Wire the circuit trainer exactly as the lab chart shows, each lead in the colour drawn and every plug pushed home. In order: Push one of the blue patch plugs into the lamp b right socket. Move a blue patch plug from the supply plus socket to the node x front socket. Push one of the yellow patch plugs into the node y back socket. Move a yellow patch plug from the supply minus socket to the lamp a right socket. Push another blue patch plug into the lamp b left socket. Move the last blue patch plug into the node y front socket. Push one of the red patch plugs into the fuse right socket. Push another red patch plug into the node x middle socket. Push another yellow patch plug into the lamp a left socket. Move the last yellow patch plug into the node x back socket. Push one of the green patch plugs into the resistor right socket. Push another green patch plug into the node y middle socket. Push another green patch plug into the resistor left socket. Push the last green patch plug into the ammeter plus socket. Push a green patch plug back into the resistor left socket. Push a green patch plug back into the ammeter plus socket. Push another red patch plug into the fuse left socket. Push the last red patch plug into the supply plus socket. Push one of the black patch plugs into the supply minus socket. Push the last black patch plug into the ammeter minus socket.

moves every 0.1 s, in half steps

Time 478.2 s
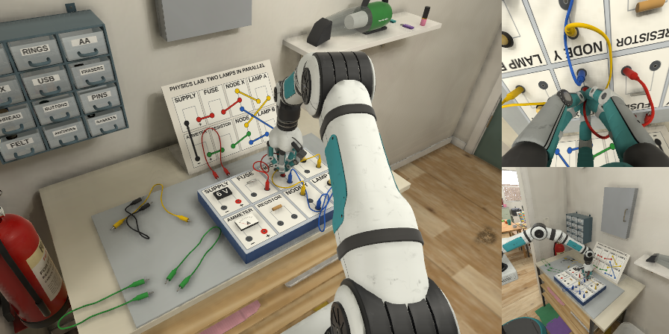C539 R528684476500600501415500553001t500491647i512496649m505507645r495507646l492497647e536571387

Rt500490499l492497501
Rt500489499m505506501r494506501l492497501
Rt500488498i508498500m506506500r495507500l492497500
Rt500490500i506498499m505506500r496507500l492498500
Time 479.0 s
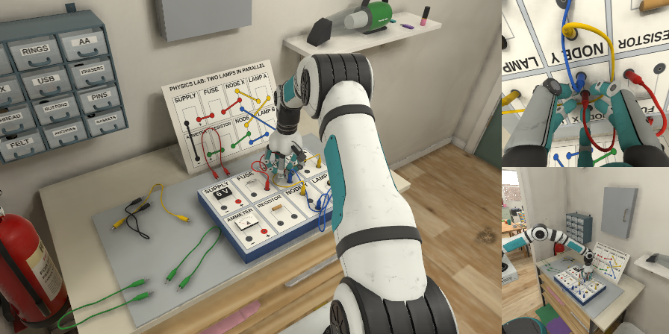C539 R528687475500600500415500553033t500475647i523493647m514520646r486519647l477493647e536572388

Rt500501500l499500500
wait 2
R501472498
R501446498
R499434498
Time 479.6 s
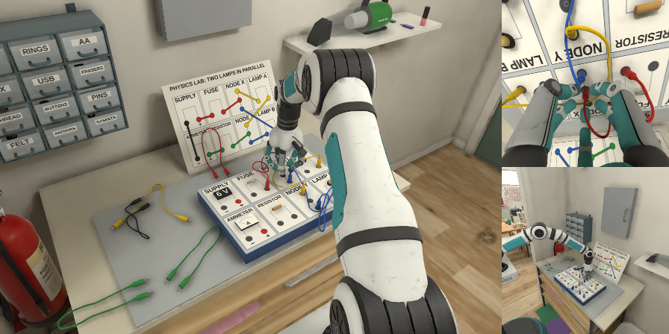C539 R528682475500600500415500553033t500475647i523493647m514520646r485520647l477493647e536568386

R499440496
R499444498
R501442498
R501432498
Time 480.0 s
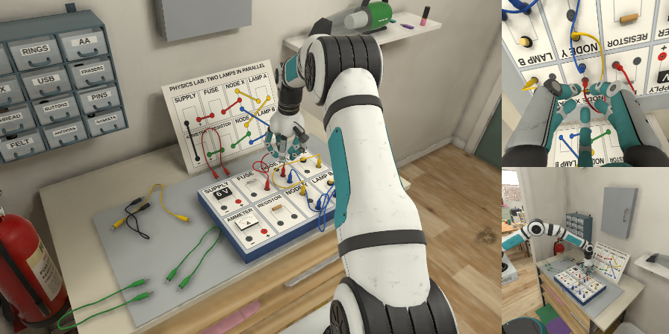C539 R528669475500600500415500553033t500475647i523493647m514520646r485520647l477493647e536562383

R499422498
R499418498
R501420498
R501420498
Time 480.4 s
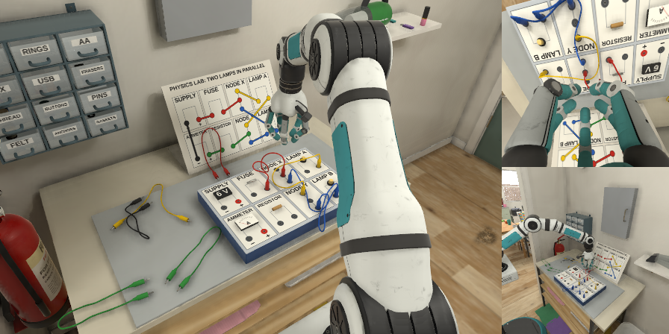C539 R528653475500600501415500553033t500475647i523493647m514520646r485520647l477493647e537556379

R501424498
R499452498
hold
hold
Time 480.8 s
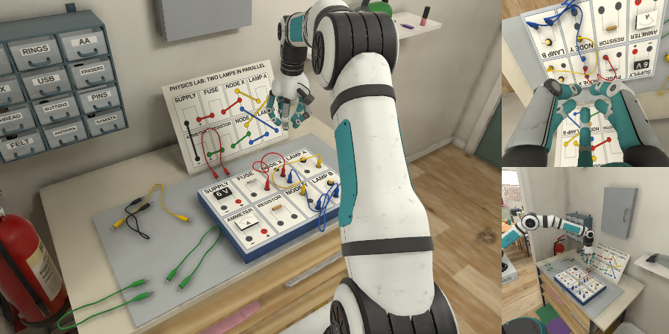C539 R528642475500600500415500553033t500475647i523493647m514520646r485520647l477493647e537553377

hold
R501498498
hold
R496498495t500501493i563479500m501502486r499502486l437479500
R487498491t500498487i585472487l415472487
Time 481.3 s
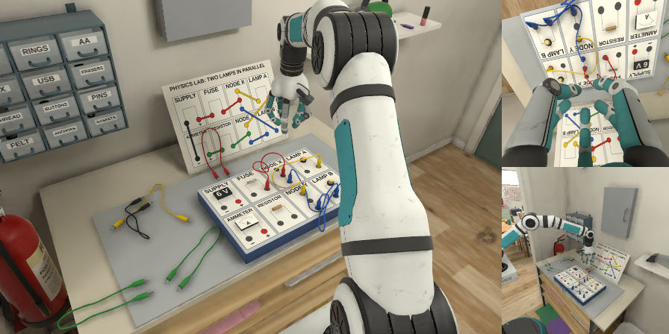C539 R528643475500600500415500553031t500476645i532490651m514519644r486519644l467490651e537553377

R480498489r499502488
R480498487i540487480l460487480
R480496487i513496491l487496491
R480496487t500500499i507498493l492497493
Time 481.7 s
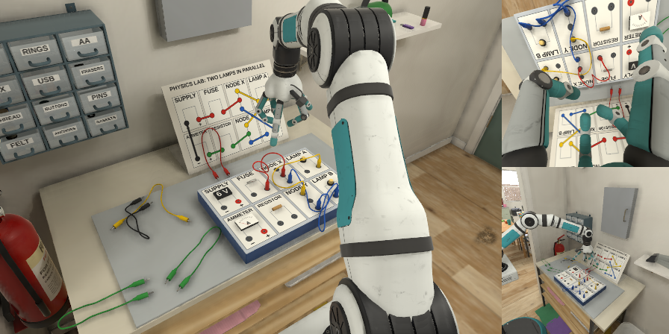C539 R523642472500600500415500553036t500474634i608465634m515521632r485521632l392465634e535551375

R485498490t500501499i506498495l494498495
Rt500500499
hold
hold
R499498498i505498495l497499496
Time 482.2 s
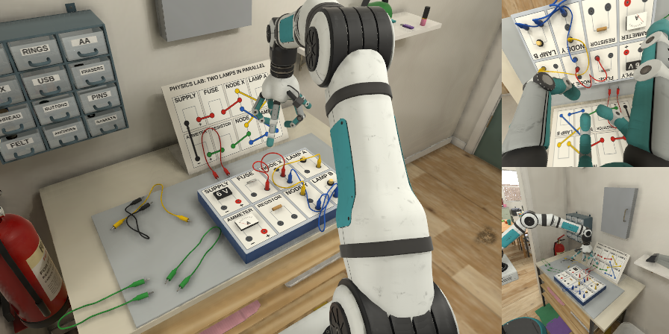C539 R522642472500600500415500553036t500474633i612464630m515521632r485521632l387463629e534551374

Ri496501503l506502505
Ri484505512l516505512
Ri485505512
Ri484505511l517505511
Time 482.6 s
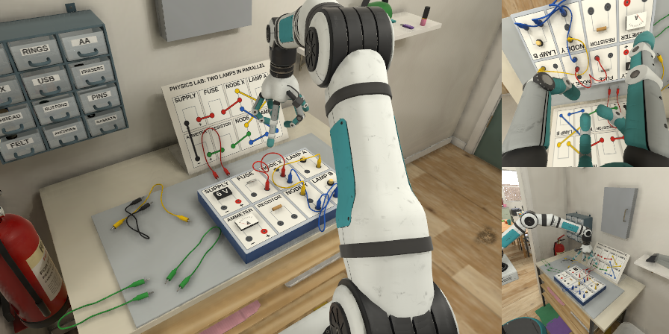C539 R521642472500600500415500553036t500474633i599468641m515521632r485521632l398467638e534551375

Ri483506509l517506509
Ri482506509l518506508
Ri483506507l518506507
Rl519506506
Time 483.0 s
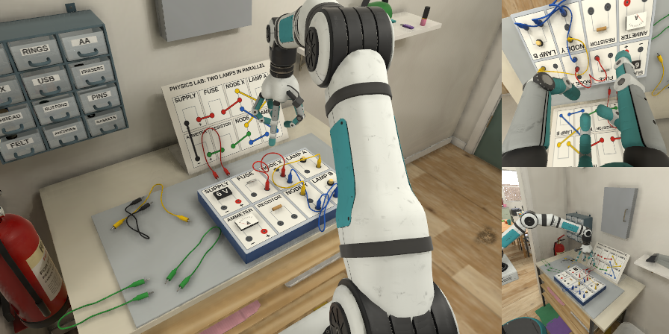C539 R521642472500600500415500553036t500474633i577475652m515521632r485521632l418473648e534551375

Ri492503502l519506505
Ri492502502l519506503
Ri492502501l519506502
R497498497i492502501l519506501
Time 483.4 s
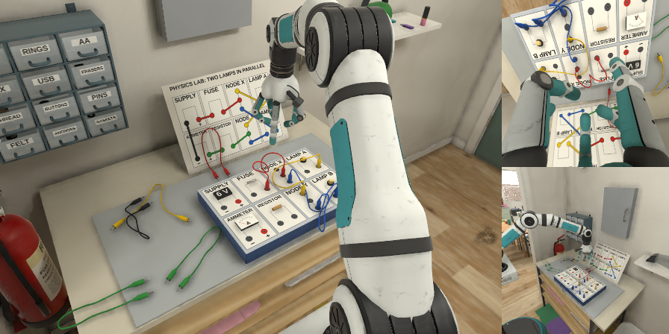C539 R521642472500600500415500553036t500475633i567478655m515521632r485521632l440481653e534551375

R473498485i494502501l516505499
R446498471499498498500i493503500l512504499
R420498458498496494500i493502500l508503498
R404498452496496493500l507502498
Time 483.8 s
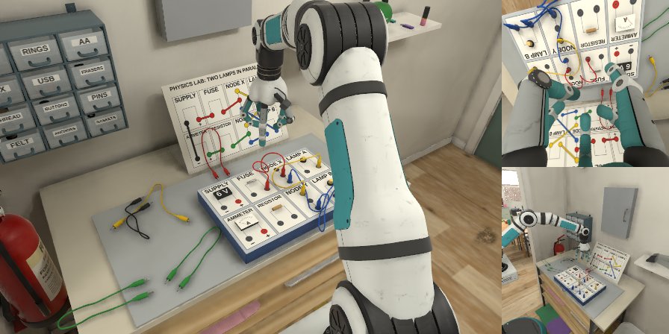C539 R511643467502600500415502552036t500474633i558481655m515521632r485521632l457486652e530548372

R394498446496496493500i494502499l506502498
R389498445496494493500i494502499l505502497
R389498444495494491500i494502499l505502497
R389498444495494491500i494502499l504501497
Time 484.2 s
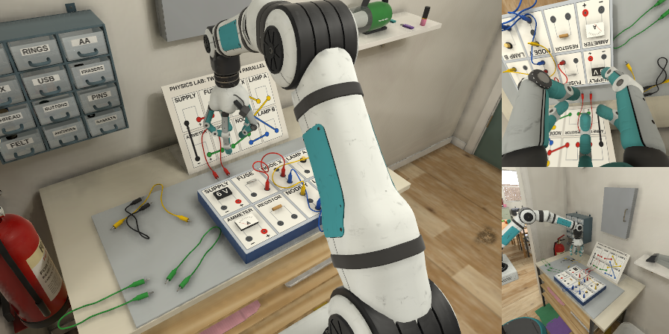C539 R488643455509600497413509549036t500474633i551483654m515521632r485521632l464488649e519548368

R389498444498494492500i494502498l503501498
R391502443500494494500i494502498
R394520446501494496500i494502498
R401540451501494496500i494502498
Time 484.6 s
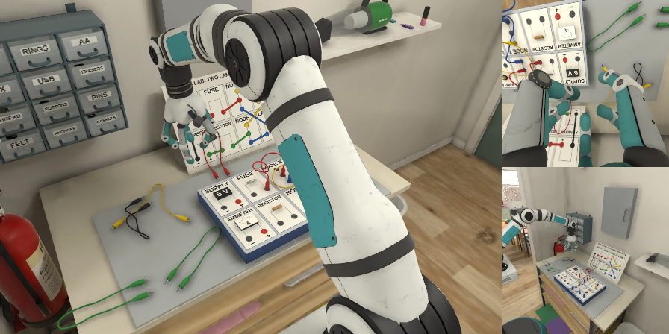C539 R464644444514599497412514545036t500474633i544486652m515521632r485521632l467489647e507550364

R425572463495494491500i494502498
R452600476490494488500i495502497
R478618489489494489500i495502497
R495616497489496489500i495502497
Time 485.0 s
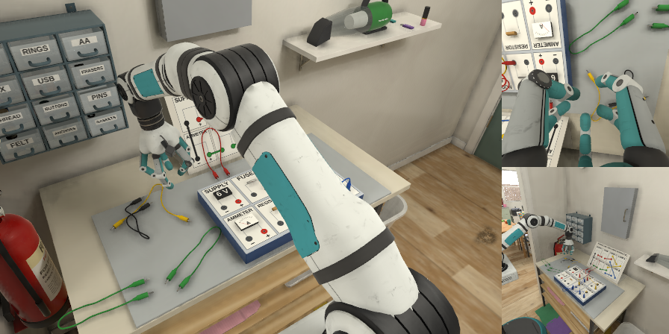C539 R452664438523597492411524540036t500474633i537488649m515521632r485521632l467489647e496564368

R502606499492496492500
R502594499
R503576497500498500500
R504558499500500500500
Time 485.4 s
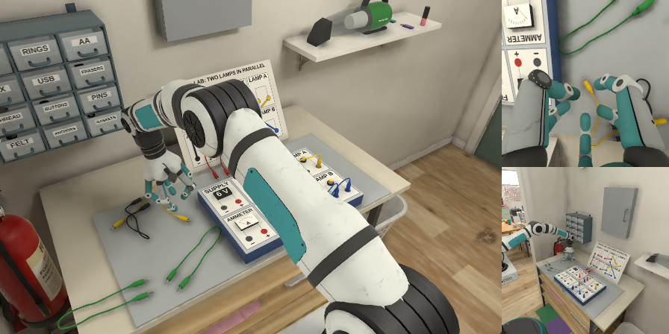C539 R452685438527596489412529537036t500474633i534489647m515521632r485521632l467489647e491579373

R502532499
hold
hold
hold
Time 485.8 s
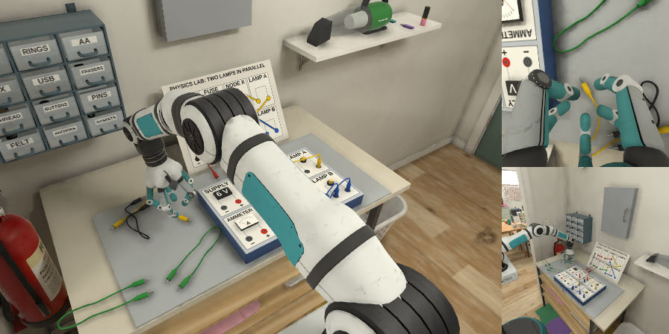C539 R452689438527596489412529537036t500474633i534489647m515521632r485521632l467489647e491582374

hold
hold
R504498501
hold
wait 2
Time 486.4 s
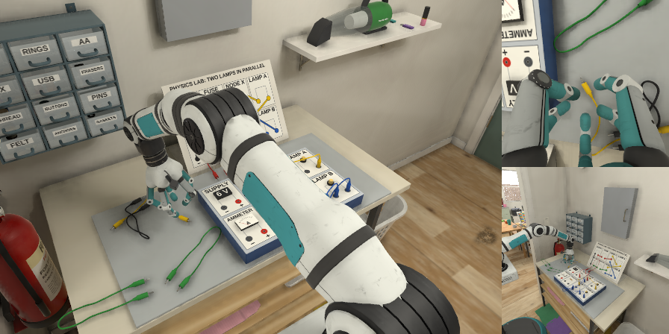C539 R452689438527596489412529537036t500474633i534489647m515521632r485521632l467489647e491582374

R504510499500504500500
R504524499500510500500
R504530499500510500500
R504526499500508500500
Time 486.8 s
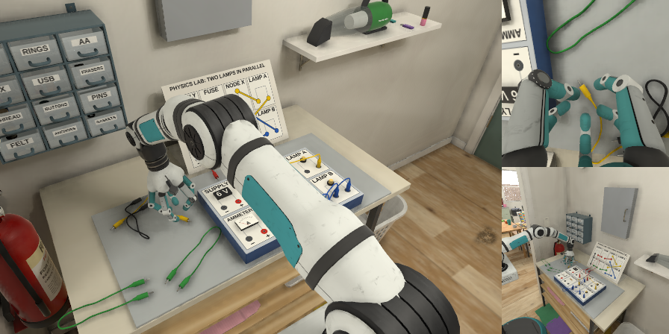C539 R452694438527596487414530542036t500474633i534489647m515521632r485521632l467489647e491585375

R504514499501506502500
hold
hold
hold
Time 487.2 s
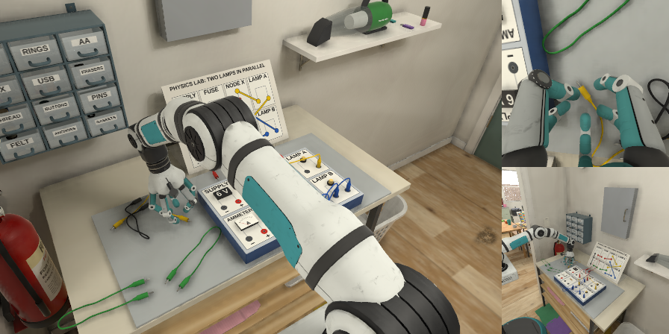C539 R452696438526596487415529544036t500474633i534489647m515521632r485521632l467489647e491586375

R500500500500498500500
R500502500
R502502499500498500500
hold
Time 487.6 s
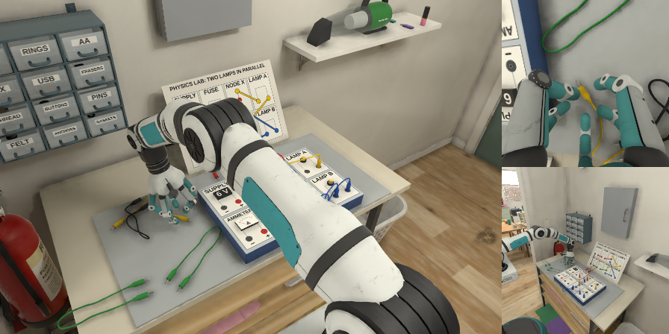C539 R452696438526596487414529543036t500474633i534489647m515521632r485521632l467489647e491587375

hold
Ri498500500l502500500
hold
Ri496501499l504501499
Ri496502499l504501499
Rl504502499
Ri496501499l504502499
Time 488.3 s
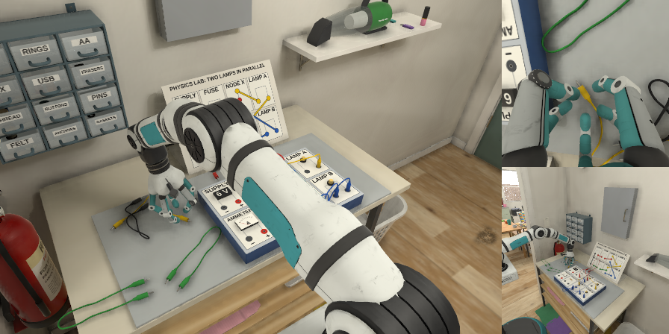C539 R452696438526596487414529543036t500474633i529491646m515521632r485521632l471490646e491587375

Ri496501499l504501499
Ri496501499l504501499
Ri496501499l504501498
Ri496501498l504501498
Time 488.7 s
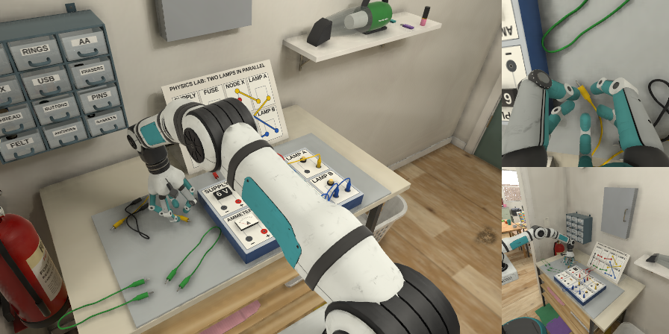C539 R452696438526596487414529543036t500474633i525492645m515521632r485521632l475492645e491587375

Ri496501498l504501498
Ri496501498l504501498
R502500499i497501499
R502508499i497501499l503501499
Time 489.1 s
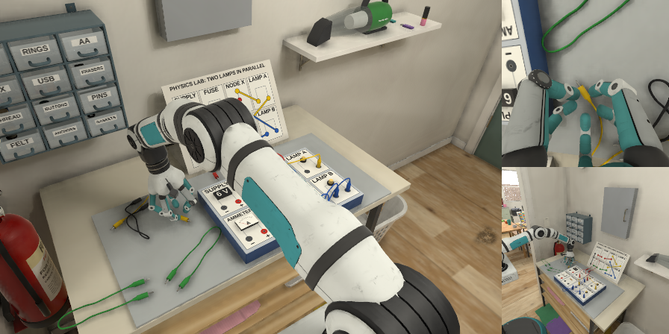C539 R452696438526596487414529543036t500474633i521493643m515521632r485521632l480493642e490587375

R502516499i497501499l503501499
R504520499i497501498
R504518499i497501498l503501499
R502512499i497501498
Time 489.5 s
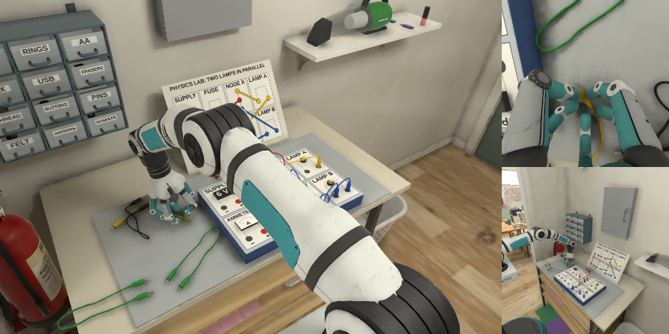C539 R452701438526596487414529543036t500474633i518494642m515521632r485521632l482494642e490590376

R502508499l502501499
Ri498501499l502501499
R503502497i498501499l502501499
Rl502501499
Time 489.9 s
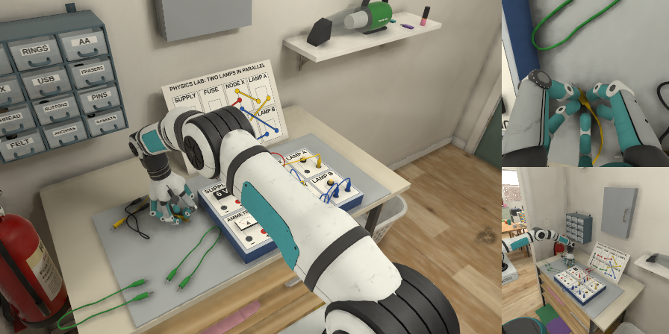C539 R452702438526596487414529543036t500474633i516495640m515521632r485521632l485495641e490591376

R502500499i498501499l502501499
Rl502501499
R504500499i498501499l502501499
Rl502501499
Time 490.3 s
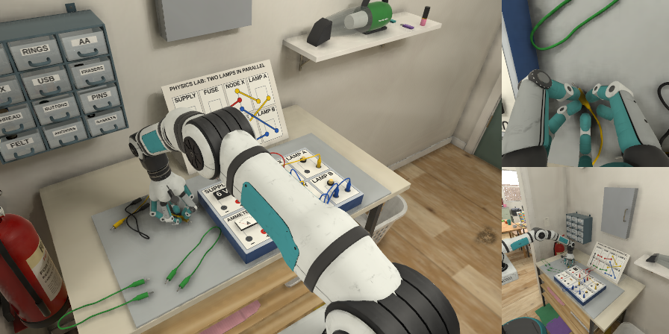C539 R452702438526596487414529543036t500474633i514496640m515521632r485521632l487496640e490591376

Ri498501500l502501499
R502500499l502500499
Ri498500499l502500499
Ri497501499
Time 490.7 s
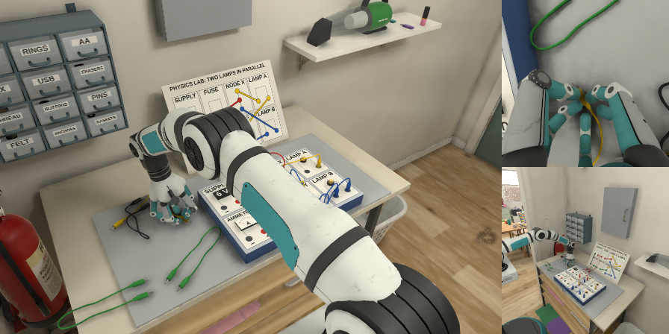C539 R452703438526596487414529543036t500474633i512496640m515521632r485521632l488496639e490592376

Ri497501498
hold
Ri498500499
hold
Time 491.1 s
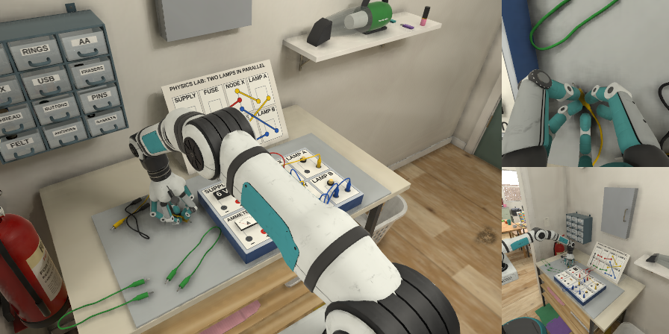C539 R452703438526596487414529543036t500474633i512496639m515521632r485521632l488496639e490592376

hold
R502500499
R502504499l502501499
Ri499501499
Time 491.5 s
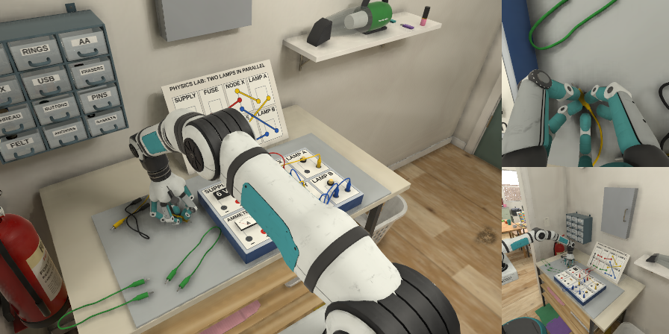C539 R452703438526596487414529543036t500474633i511496639m515521632r485521632l488496639e490592376

R504504499
Ri499501500
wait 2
Ri490504496l510503497
Ri489504495l511504495
hold
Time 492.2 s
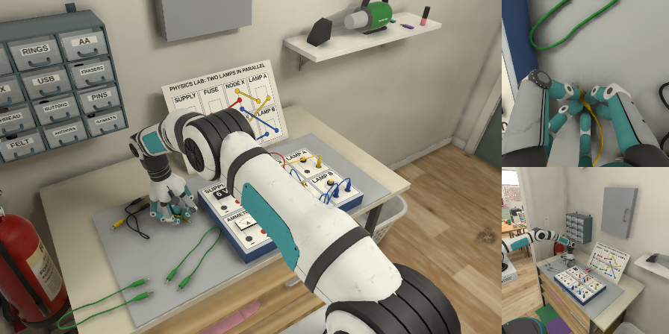C539 R452703438526596487414529543036t500474633i511497640m515521632r485521632l489497640e490592376

hold
Ri490502494l510502494
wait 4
R501496498
R501486498
R502470499
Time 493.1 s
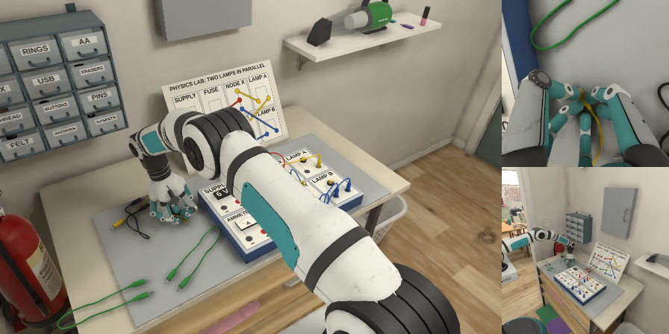C539 R452702438526596487414529543036t500474633i511498640m515521632r485521632l489498640e490591376

R504456499
R504450499
R502454499
R502470499
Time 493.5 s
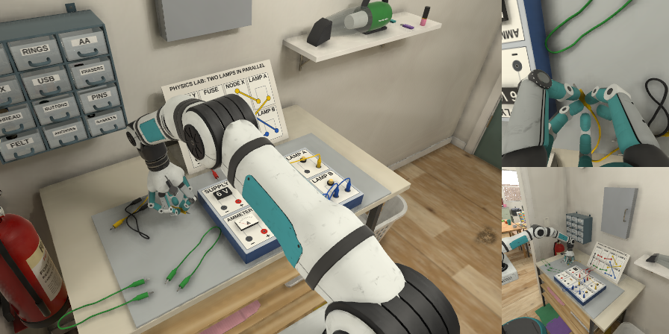C539 R452693438526596487414529543036t500474633i511498640m515521632r485521632l489498640e491584375

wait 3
Rm501500504r499501504
hold
Rm501501504r499501504
Rm501502504r498502504
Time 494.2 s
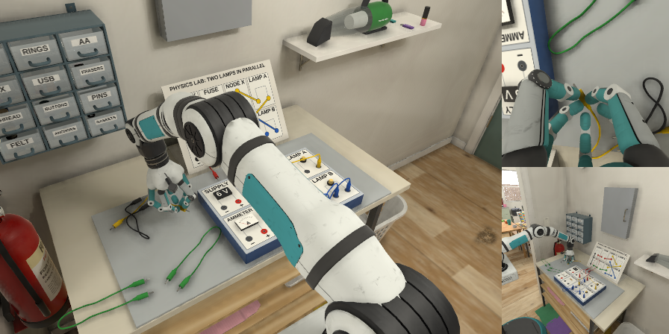C539 R452692438526596487414529543039t500474633i511498640m517523637r484523637l489498640e491584375

Rm502503504r498503504
Rm502503504r498503504
Rm502503504r498503504
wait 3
Rm503504504r497504504
hold
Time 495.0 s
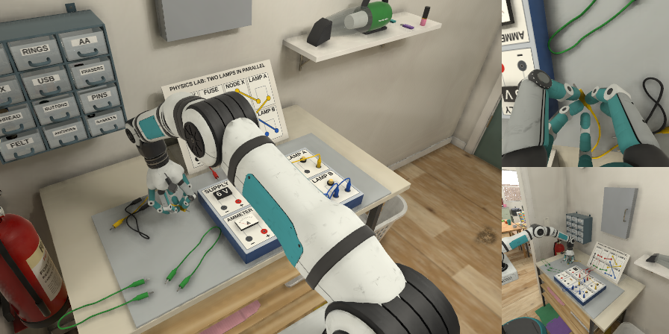C539 R452692438526596487414529543049t500474633i511498640m521529645r479529645l489498640e491584375

Rm503504503r497504503
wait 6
Rm495494502r505494502
hold
Rm495494502r505494502
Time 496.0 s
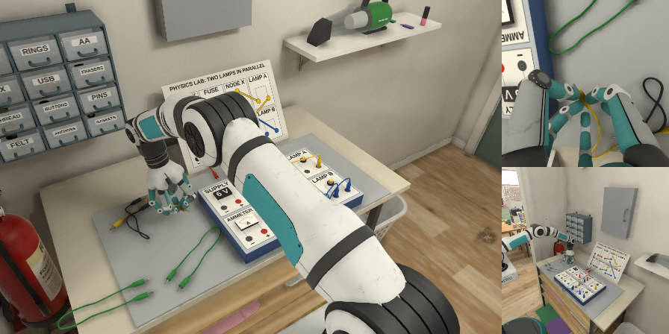C539 R452692438526596487414529543050t500474633i511498640m521529648r479529648l489498640e491584375

Rm495493501r505493501
Rm496493501r505493501
Rm496493501r505493501
Rm495493500r505493500
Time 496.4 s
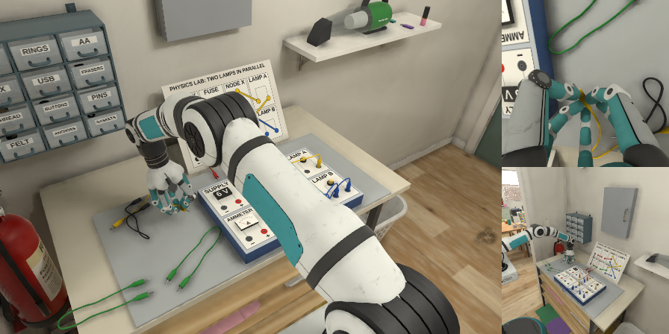C539 R452692438526596487414529543036t500474633i511498640m515521650r485521650l489498640e491584375

hold
hold
Rm494492498r506492498
Rm494492498r506492498
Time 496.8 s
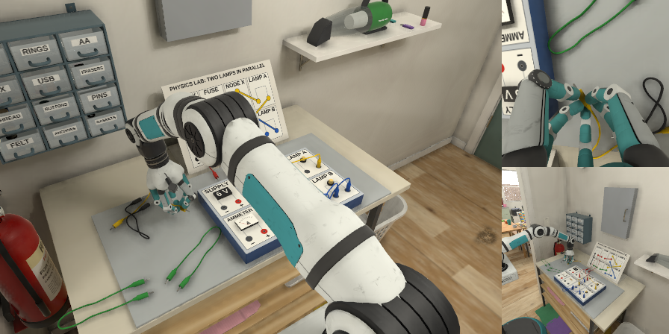C539 R452692438526596487414529543026t500474633i511498640m511515649r489515649l489498640e491584375

Rm494491497r506491497
hold
Rm496495498r505492496
Rm494493496r507490495
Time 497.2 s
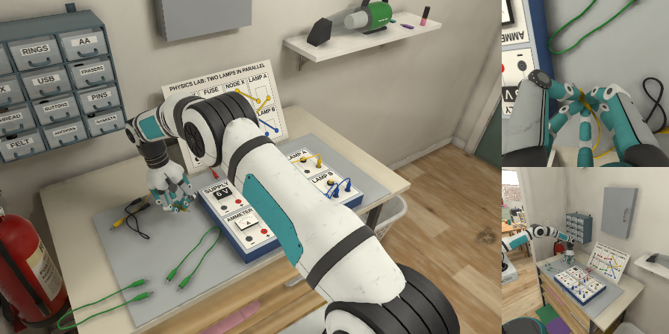C539 R452692438526596487414529543018t500474633i511497640m508510648r493510648l489497640e491584375

hold
hold
Rm497497498r502498498
Rm496496497r504497496
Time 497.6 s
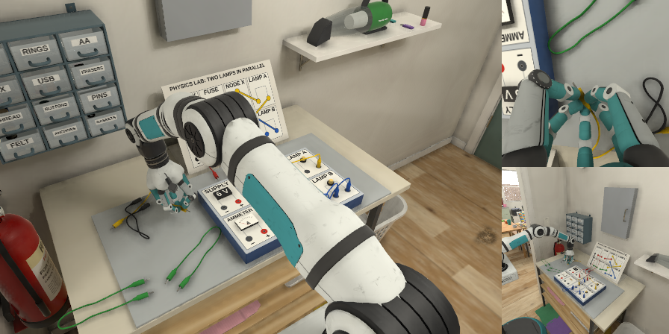C539 R452692438526596487414529543016t500474633i511496640m507509648r493509648l489496640e491584375

Rm494494495
Rm492492493r506495495
Rm491491492r508492494
Rt500499507i506498500m490489491r509490493l494498500
